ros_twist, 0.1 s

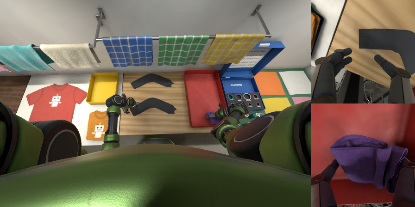R 346 -489 24, 0 0 -100, 3 -100 0, 112, tips 0 -65 145, 12 64 146, -12 64 146. L 390 180 122, 0 0 -100, 47 -88 0, 53, tips 0 36 146, 12 -34 147, -12 -34 146. Base. Head 0 69. Camera 88 -1 1015, 36 0 -93, 0 -100 0

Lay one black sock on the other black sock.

right_twist: {linear: {x: -0.001, y: 0.003, z: -0.009}, angular: {x: 0.00, y: 0.00, z: 0.00}}
right_gripper: {position: 0.118}
right_thumb: {thumb_x: 0.000, thumb_y: 0.000, thumb_z: 0.000}
right_index: {index_x: 0.000, index_y: 0.000, index_z: 0.000}
right_middle: {middle_x: 0.000, middle_y: 0.000, middle_z: 0.000}
left_twist: {linear: {x: 0.000, y: 0.000, z: 0.000}, angular: {x: 0.00, y: 0.00, z: 0.00}}
left_gripper: {position: 0.053}
left_thumb: {thumb_x: 0.000, thumb_y: 0.000, thumb_z: 0.000}
left_index: {index_x: 0.000, index_y: 0.000, index_z: 0.000}
left_middle: {middle_x: 0.000, middle_y: 0.000, middle_z: 0.000}
cmd_vel: {linear: {x: 0.000, y: 0.000}, angular: {z: 0.00}}
head: {pan: 0.00, tilt: 0.00}
